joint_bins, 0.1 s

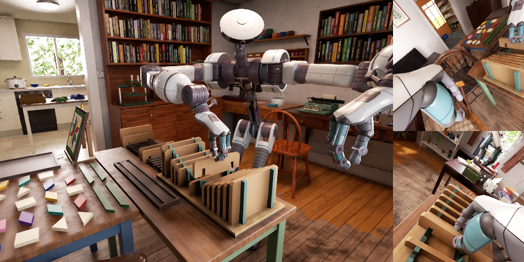R joints 116 18 -97 91 87 -45 1, 714 202 167, 1 0 -100, 29 96 0, 8, tips 20 46 154, 31 74 154, 6 73 153. L joints 109 66 -71 63 108 -72 -47, 805 616 280, 0 0 -100, -76 65 0, 17, tips 19 -40 153, 30 -78 155, 6 -78 155. Torso joints 427. Base. Camera 1430 637 487, -77 -58 -26, -59 80 -1

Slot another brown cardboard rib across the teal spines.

127 126 129 123 136 123 119 0 128 128 128 128 128 128 128 128 128 128 128 128 127 128 128 128 37 128 128 128 128 128 128 128 128 128 128 128 128 128
